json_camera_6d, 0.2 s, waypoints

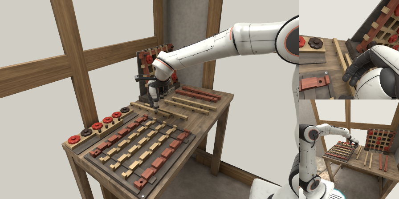R 27 36 901, 3 90 44, -17 -43 89, 33, tips 21 39 176, 33 94 178, 9 93 178, -14 57 94, -31 55 84. Base. Camera 524, -6 -90 -44
{"arm": {"position": [0.027, 0.036, 0.901], "rotation": [-0.986, 0.101, -0.136, -0.167, -0.431, 0.887], "gripper": 0.033, "thumb": [0.021, 0.039, 0.176], "index": [0.033, 0.094, 0.178], "middle": [0.009, 0.093, 0.178], "ring": [-0.014, 0.057, 0.094], "little": [-0.031, 0.055, 0.084]}, "base": [0.000, 0.000, 0.000]}

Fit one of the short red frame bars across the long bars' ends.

{"arm": {"position": [0.067, 0.019, 0.932], "rotation": [-0.998, 0.062, -0.028, -0.053, -0.438, 0.898], "gripper": 0.033, "thumb": [0.021, 0.039, 0.176], "index": [0.033, 0.094, 0.178], "middle": [0.009, 0.093, 0.178], "ring": [-0.014, 0.057, 0.094], "little": [-0.030, 0.056, 0.084]}, "base": [0.000, 0.000, 0.000]}
